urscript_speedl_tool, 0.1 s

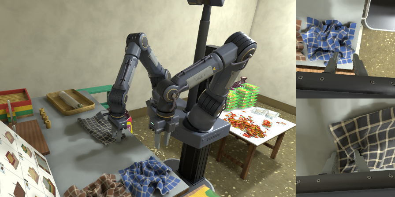R -117 596 886, -3 100 5, -60 -6 80, 40. L 88 477 683, 0 100 0, 80 0 59, 34. Base. Camera 1390, 3 39 92, 100 -7 0

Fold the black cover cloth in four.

speedl(in_tool([0.000, 0.000, 0.000, 0.00, 0.00, 0.00]), a=5) # right
rq_move(186) # right
speedl(in_tool([0.000, 0.000, 0.000, 0.00, 0.00, 0.00]), a=5) # left
rq_move(177) # left
set_base([0.000, 0.000, 0.00])
